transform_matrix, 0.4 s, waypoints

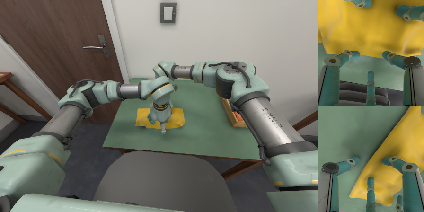R 555 37 16, -4 1 -100, -100 -8 4, 58, tips 0 -37 147, 32 19 147, -32 18 147. L 423 30 38, 5 -1 -100, 72 -69 4, 58, tips 0 37 146, 32 -18 147, -32 -19 147. Base. Head 5 47. Camera 106 8 522, 67 6 -74, 9 -100 0
right matrix: 0.078 -0.996 -0.043 0.555 -0.997 -0.078 0.009 0.037 -0.013 0.043 -0.999 0.016; gripper: 0.058; thumb: 0.000 -0.037 0.147; index: 0.032 0.019 0.147; middle: -0.032 0.018 0.147
left matrix: 0.691 0.721 0.045 0.423 0.722 -0.692 -0.008 0.030 0.025 0.038 -0.999 0.038; gripper: 0.058; thumb: 0.000 0.037 0.146; index: 0.032 -0.018 0.147; middle: -0.032 -0.019 0.147
base: 0.000 0.000 0.000
head: 0.095 0.821

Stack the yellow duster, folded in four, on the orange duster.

right matrix: 0.069 -0.998 0.004 0.555 -0.998 -0.069 -0.002 0.039 0.002 -0.004 -1.000 0.016
left matrix: 0.032 0.999 -0.001 0.422 0.999 -0.032 0.002 0.030 0.002 -0.001 -1.000 0.042; gripper: 0.059
